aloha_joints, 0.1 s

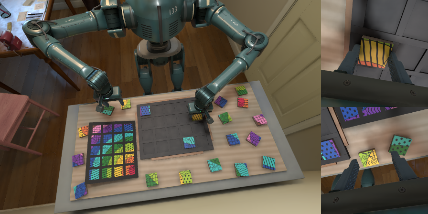R joints 120 57 -124 113 -78 78 49, 417 -272 136, -1 -1 -100, 0 -100 1, 63. L joints 89 31 -103 89 -91 77 58, 499 140 40, 1 1 -100, -1 -100 -1, 53. Torso joints 462. Base. Camera 776 -58 820, -41 1 -91, 12 99 -4
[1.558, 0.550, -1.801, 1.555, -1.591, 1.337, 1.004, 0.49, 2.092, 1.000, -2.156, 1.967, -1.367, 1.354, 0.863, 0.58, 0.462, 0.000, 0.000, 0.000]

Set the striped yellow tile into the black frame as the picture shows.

[1.558, 0.550, -1.801, 1.555, -1.591, 1.337, 1.004, 0.62, 2.092, 1.000, -2.156, 1.967, -1.366, 1.354, 0.863, 0.58, 0.462, 0.000, 0.000, 0.000]
